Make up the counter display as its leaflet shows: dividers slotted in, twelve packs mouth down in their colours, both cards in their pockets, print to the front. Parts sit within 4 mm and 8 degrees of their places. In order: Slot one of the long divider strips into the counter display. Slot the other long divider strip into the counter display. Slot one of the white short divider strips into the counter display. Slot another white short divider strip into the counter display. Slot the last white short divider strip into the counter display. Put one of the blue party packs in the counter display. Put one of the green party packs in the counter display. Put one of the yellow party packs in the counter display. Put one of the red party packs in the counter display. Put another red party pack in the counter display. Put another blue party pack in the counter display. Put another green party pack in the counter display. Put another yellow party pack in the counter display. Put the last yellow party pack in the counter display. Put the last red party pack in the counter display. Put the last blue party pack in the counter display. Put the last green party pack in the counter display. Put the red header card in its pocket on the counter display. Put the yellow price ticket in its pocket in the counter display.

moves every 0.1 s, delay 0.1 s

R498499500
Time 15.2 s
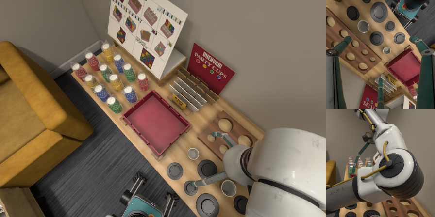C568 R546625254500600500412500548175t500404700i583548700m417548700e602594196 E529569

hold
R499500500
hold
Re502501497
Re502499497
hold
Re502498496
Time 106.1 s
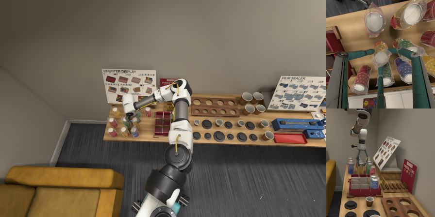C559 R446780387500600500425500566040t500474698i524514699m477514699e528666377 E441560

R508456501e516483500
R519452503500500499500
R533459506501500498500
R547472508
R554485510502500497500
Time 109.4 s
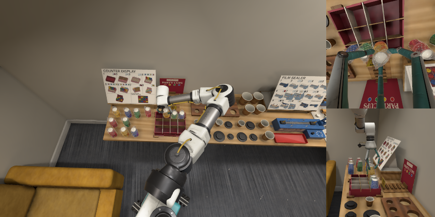C559 R507766401508599510425500566040t500474698i524513699m477513699e576654358 E441560

R511531508493500508500
R509530507494500507500
R505520503
hold
R500501498500500501500
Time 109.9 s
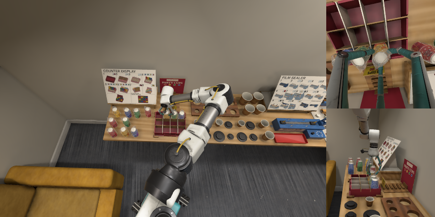C559 R510778403500600501425499566040t500474698i524513699m477513699e574654360 E441560

hold
hold
hold
Rt500505499i490495498m509495498
R501496498t500502499i497498499m503498499
R501487498t500499500i501500500m499500500
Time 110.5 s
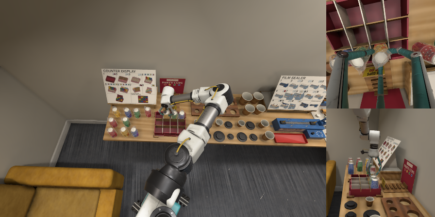C559 R510779403499600501425499566040t500474698i524513699m477513699e574654360 E441560

R499476499t500499500i501501500m499501500
R491465501500501500500t500498500i502501500m499501500
R480461503500503500500t500498500i502501500m498501500
R463470507500509500500t500494500i505503500m495503500
R448484509499514499500t500492501i506504500m493504500
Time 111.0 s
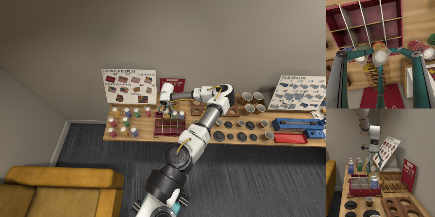C559 R507769403499600501425498567046t500471698i526515699m475514699e576653358 E441560

R438496512499519499500
R435501513499520499500t500496501
R437502513500520500500e445509529
R441502511500519500500e447505524
R453503509501515500500
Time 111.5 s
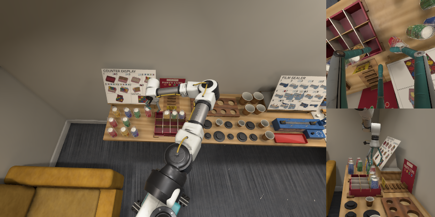C559 R483766408500600500445500583061t500463700i532518699m468518699e559657369 E441560

R468504506501510500500
R484504502
hold
R499499498500501500500
hold
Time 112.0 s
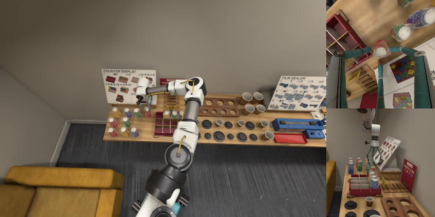C559 R470769411500600500457500590061t500463700i532518699m468518699e546659374 E441560

hold
R501505499
R501512500
R501522500
R500526500
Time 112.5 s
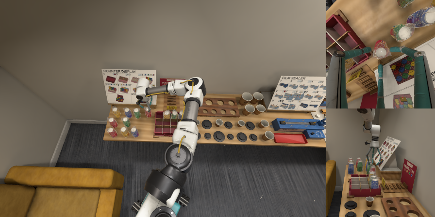C559 R469771411501600500458500591061t500463700i532518699m468518699e545659374 E441560

R500525499
R501519498501500501500
R501510498
hold
hold
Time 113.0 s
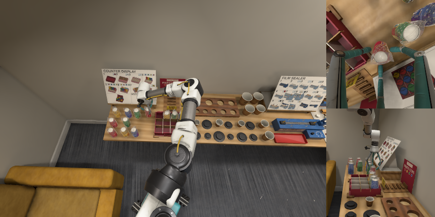C559 R470780411500600500458500591061t500463700i532518699m468518699e542662375 E441560

hold
Rt500506500i496498500m504498500
Rt500511500i491495500m509495500
Rt500512500i490494500m510494500
Rt500505500i491495500m509495500
Ri499500500m501500500
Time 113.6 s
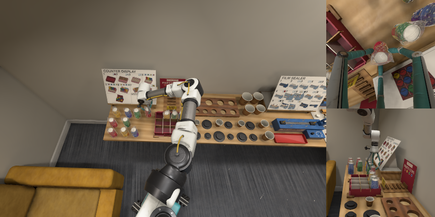C559 R469781411500600500458500591044t500473700i525514699m475514699e542662375 E441560

Rt500505498i495497498m505497498
Rt500510497i490494497m511494497
Rt500512497i486492496m514492496
R501493499
R501482499
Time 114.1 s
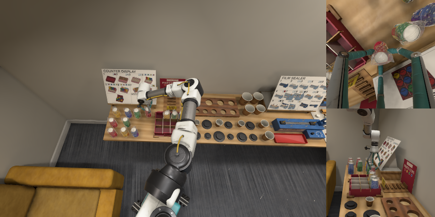C559 R469781411500600500458500591041t500475699i524514699m476514699e542662375 E441560

R503467498t500509498i487492496
R509453496
R520451490501494498500
R534460483502484496500
R544476477504475493500
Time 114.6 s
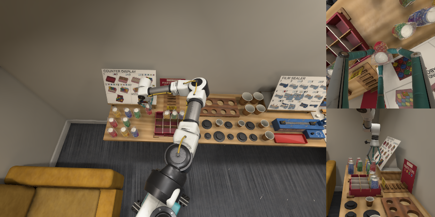C559 R474766410500600501455499589040t500475699i524514699m476514699e549659373 E441560

R550489474504470491500
R544499477504473492500
R532507483502481494500
R518510490501490497500
R507507495500496498500
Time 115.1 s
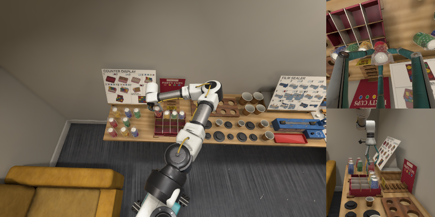C559 R491763403509599509426500567040t500475699i523514699m476514699e564656366 E441560

hold
hold
hold
hold
R501501497502500501500
R502504496
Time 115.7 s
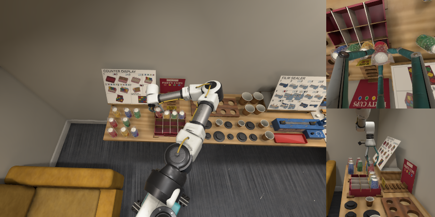C559 R492765402509599509425501566040t500475699i523514699m476514699e565656366 E441560

R500507493502499501500
R498510493501499502500
R500517498498500504500
R507526504494500507500
R510530508493500508500i487492496m514493496
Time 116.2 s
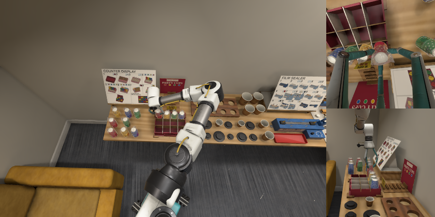C559 R493771401505600508424499565040t500475699i523514699m476514699e566656366 E441560

R510530508494500508500
R505520504
hold
hold
hold
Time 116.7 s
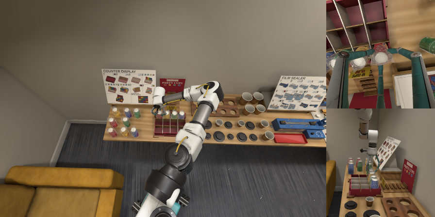C559 R494780403498600502425497566040t500475699i524514699m477514699e565657366 E441560

R501499498
hold
Rt500504499i493496498m507496498
R500498498t500499500i500500501m501500500
Ri501500500m499500500
Rt500498500i501501500m499501500
Rt500498500i501501499m498501500
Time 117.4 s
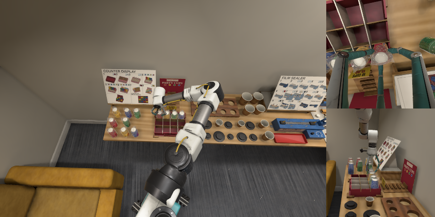C559 R494779403498600502425497566043t500474699i525515700m476515699e565657366 E441560

Rt500497500i502501500m498501500
Rt500491500i507504500m493504500
hold
Rt500494500
Rt500498500
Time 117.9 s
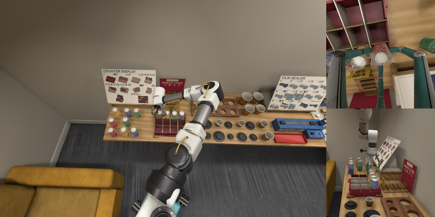C559 R494779403498600502425497566061t500464699i532519699m468519699e565657366 E441560

R501492498
R501482498
R495470496
R486461492499501500500
R470464487499503500500
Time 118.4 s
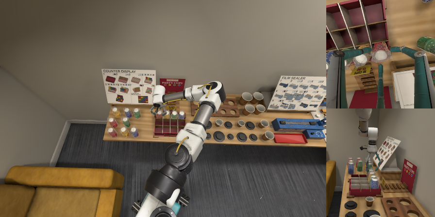C559 R494773402498600503425497566062t500463699i532519699m468519699e567656365 E441560

R455476481499507500500
R443490476500509499500
R437498474500510499500
R436500473500510499500e451507522
R437500473499510500500e448503520
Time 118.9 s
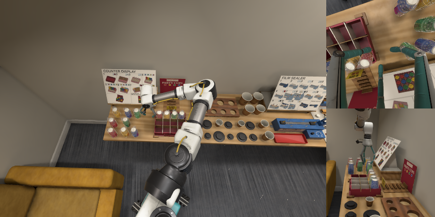C559 R473766394499600502432498573062t500463699i532519699m468519699e558658369 E441560

R437499473499510500500
R437499473500510501500
R437500473500510500500
R437500473500510501500
R437499473500510500500
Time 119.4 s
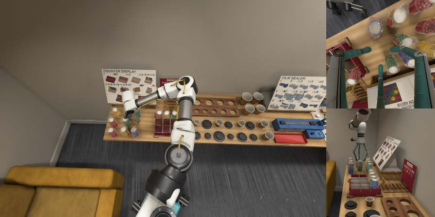C559 R446767383500600501444499583062t500463699i532519699m468519699e534660376 E441560

R437499473500511500500
R437499473500511500500e441504499
R437500473499510501500e439505495
R438500474500510501500e441505492
R439499474500510501500e443507489
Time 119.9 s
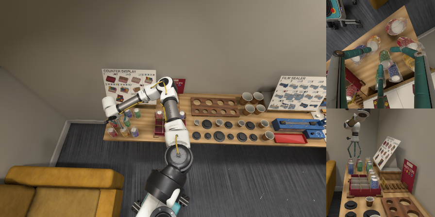C559 R419767372500600500457500591062t500463699i532519699m468519699e508662377 E441560

R448502477500508500500e451507488
R460503483500506500500
R476504489500504500500
hold
hold
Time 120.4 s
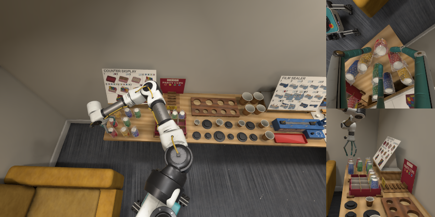C559 R401768364501600500467500594062t500463699i532519699m468519699e488664372 E441560

R501499499
hold
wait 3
R502499498
hold
hold
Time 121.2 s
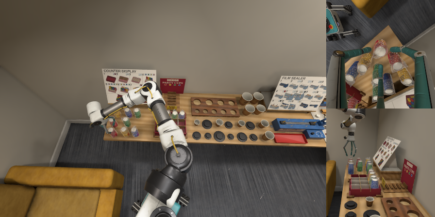C559 R401768364500600500467500595062t500463699i532519699m468519699e487665372 E441560

hold
hold
R500505499
R500513499
R500522498
R500526498
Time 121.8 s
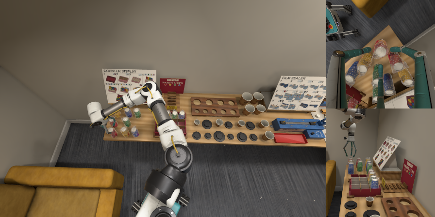C559 R401770364500600500467500595062t500463699i532519699m468519699e487666372 E441560

R501524498
R501519498
hold
hold
R500499498
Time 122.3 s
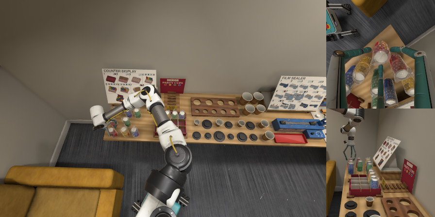C559 R401780364501600500467500595062t500463699i532519699m468519699e485671370 E441560

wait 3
Rt500502500i498499500m502498500
Rt500508500i493496500m507496500
Rt500511500i490494500m510494500
Rt500511500i490494500m510494500
Rt500502500i497498500m503498500
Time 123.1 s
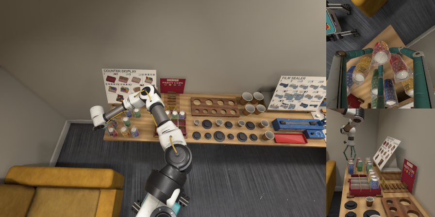C559 R401780364500600500467500595048t500470699i527516699m474515699e485671371 E441560

Rt500504499i493496498m507496498
Rt500509497i488493496m513493496
Rt500510497i487493496m513493496
R501497499
R501488499
R500475499t500508498m512492496e504487503
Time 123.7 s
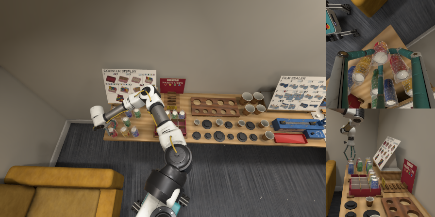C559 R401780364500600500467500595041t500474698i523514699m477514699e486671371 E441560

R500457499e508477506
R500445498e510472507
R503437498e514471508
R507436499e515474507
R520443501e527475509
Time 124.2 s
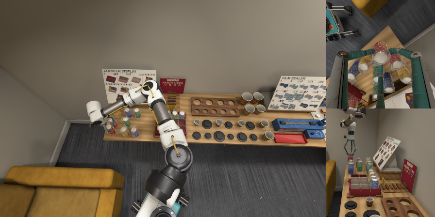C559 R401760364499600500467499595040t500474698i523514699m477513699e490659374 E441560

R535454504
R551472506501500499500
R560485507501500498500
R564496507
R564499508501500498500
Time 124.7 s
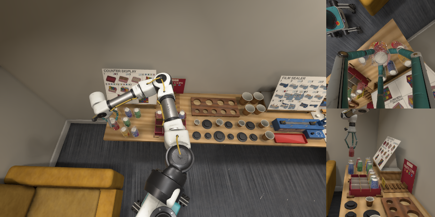C559 R419745367500600501467499595040t500474698i523514699m477513699e511654378 E441560

R564499507501500498500e561500500
R563499507501500498500e560498497
R563499507501500498500
R563499507501500498500
R564499507501500498500
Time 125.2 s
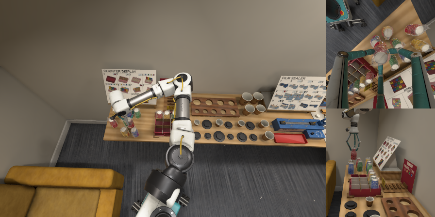C559 R446746371502600503467498594040t500474698i523514699m477513699e537655377 E441560

R564499507501500498500
R564499507501500498500i488492496m513494496
R564499507501500498500
R564499508501500498500
R564499508501500498500
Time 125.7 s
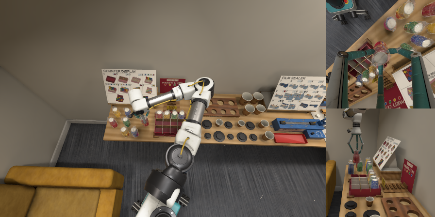C559 R473746375504600504467497594040t500474698i524513699m477514699e563656367 E441560

R563500507502500498500m511493496
R563501507e552500461
R563505507501500498500e549502459
R563508508501500498500
R562514507501500498500
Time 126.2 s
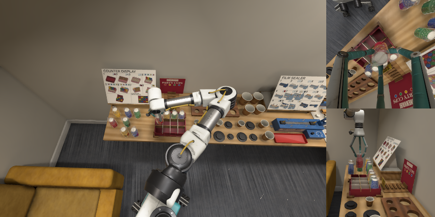C559 R498747379506600506467496594040t500474698i524513699m477514698e581655355 E441560

R561518507502500498500
R559521507502500498500
R559522507i487494496m511493497e528496464
R557522507502500498500
R552522506
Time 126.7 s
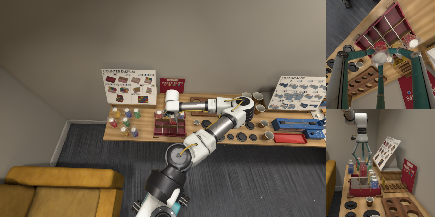C559 R526756384508599508467495594040t500474698i523513699m477513699e598653335 E441560

R537522504
R521520501
R507513500
R501506500
hold
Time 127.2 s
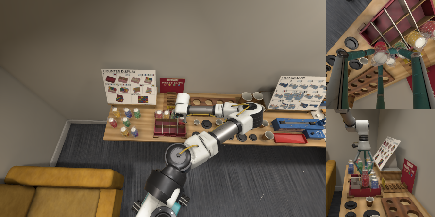C559 R539764385509599509467495594040t500474698i523514699m476513699e600652331 E441560

hold
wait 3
R498499499
hold
R498499499
hold
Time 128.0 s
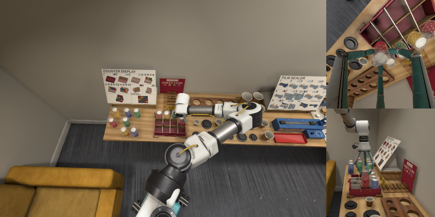C559 R538765386509599509467494594040t500474698i523514699m476513699e600652332 E441560

hold
R498502498
R498505497
R496507495i489493497m513494497
R495509495e498505505
R500517499497500503500e498507505
R506526505494500506500e497508506
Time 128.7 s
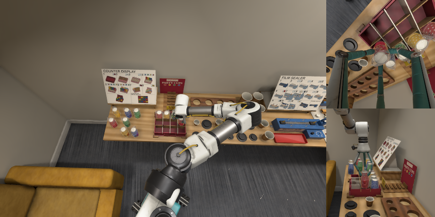C559 R538767385509599509467494594040t500474698i523513699m477514699e599652333 E441560

R509531508493500508500e495507508
R508530508494500507500e494508509
R504520504e495505508
R502509502499500502500
R500502499i487494496m512492496
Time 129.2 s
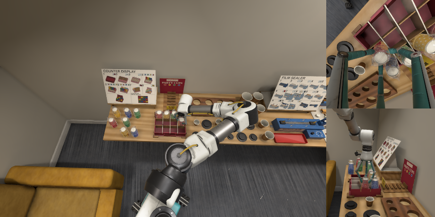C559 R540779387501600501467500594040t500474698i523513699m477514699e598655335 E441560

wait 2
Rt500506499i491495498m509494498
Rt500502499i497498499m503498499
R499499498t500499500i501500500m500501500
Rt500499500i501501500m499501500
Rt500498500i501501500m499501500
R500499499t500498500i502501500m498501500
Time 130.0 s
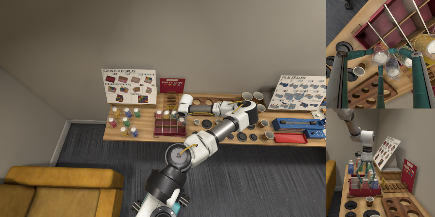C559 R540779387500600501467499594045t500472698i525514699m475515699e598654336 E441560

Rt500494500i505503500m495503500
Rt500493500i506504500m493504500
Rt500493501i505503501
Ri503502501
R499497499
R499488499
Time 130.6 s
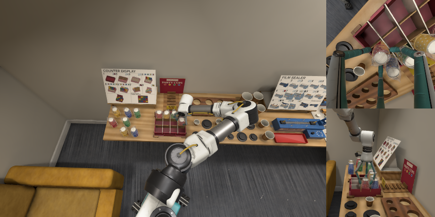C559 R540779387500600501467499594061t500463699i532519700m468519699e598654336 E441560

R498477498
R491465497e506496492
R480461494e503498496
R462469492e494502510
R447483488499500500500e483504526
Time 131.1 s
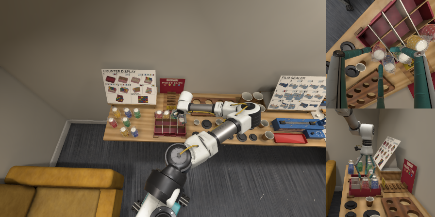C559 R536769386500600501467499594061t500463699i532519700m468519699e599654333 E441560

R437495487e473507538
R434499486e469507541
R435500485e465506542
R435500485e461505542
R435500485e456506542
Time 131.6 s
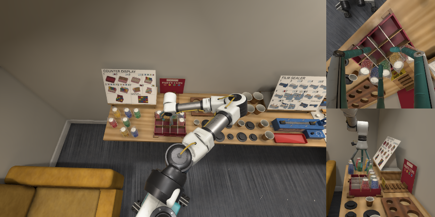C559 R510766380500600500467500594061t500463699i532519700m468519699e590656346 E441560

R434500485
R435500485
R435500485
R435499485
R435500484
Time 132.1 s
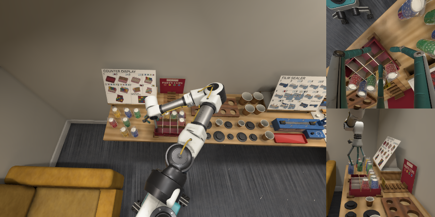C559 R482767374501600500467500594061t500463699i532519700m468519699e568657364 E441560

R436500484
R436500485
R438499485e440499518
R441500485e442498514
R453502488500500501500e453498509
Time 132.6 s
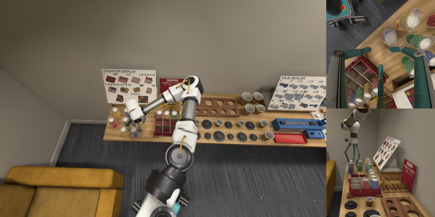C559 R455767368501600500467500594061t500463699i532519700m468519699e541658375 E441560

R468504491
R484503495
hold
hold
hold
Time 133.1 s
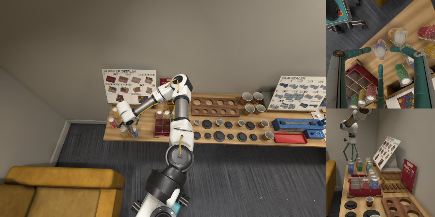C559 R445769365500600500467500594061t500463699i532519700m468519699e527658378 E441560

hold
hold
hold
R502499498
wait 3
R500498499
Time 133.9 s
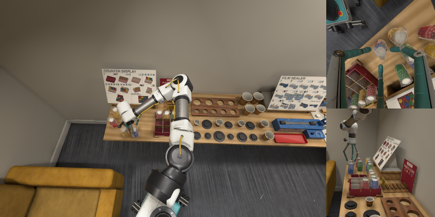C559 R445769365500600500467500594061t500463699i532519700m468519699e527658378 E441560

hold
R500502499
R501509499
R501517498
R501524499
R501526498
R501522498
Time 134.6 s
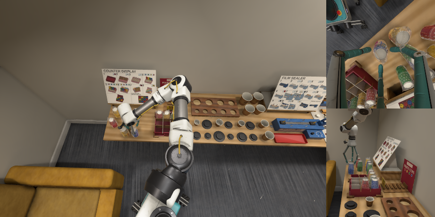C559 R445776365500600500467500594061t500463699i532519700m468519699e525660378 E441560

R501515498
hold
hold
R500499499
hold
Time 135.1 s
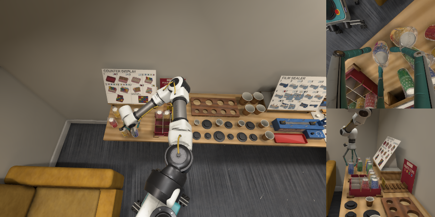C559 R445780365500600500467500594061t500463699i532519700m468519699e524662378 E441560

hold
Rt500505500i495497500m504497501
Rt500511500i490494500m509495501
Rt500512500i489494500m510494500
Rt500501500i498499500m501499500
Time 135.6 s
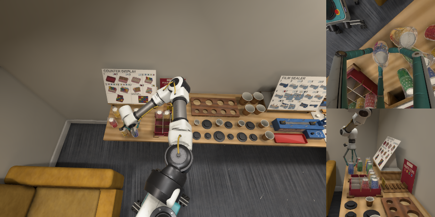C559 R445780365500600500467500594047t500471699i525515700m474515700e524662378 E441560

Rt500504499i494496498m506496498
Rt500508497i489493496m512493496
Rt500512497i486492496m515492496
hold
R500493498t500509498i486493496
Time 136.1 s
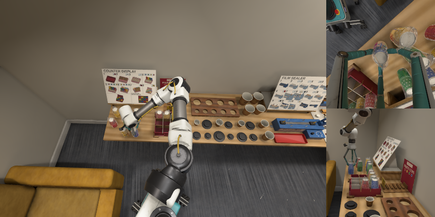C559 R445780365500600500467500594041t500474699i523513699m476514699e524662378 E441560

R500482498m513492496
R504467500e514486500
R511453501
R523451505
R538460508501500499500
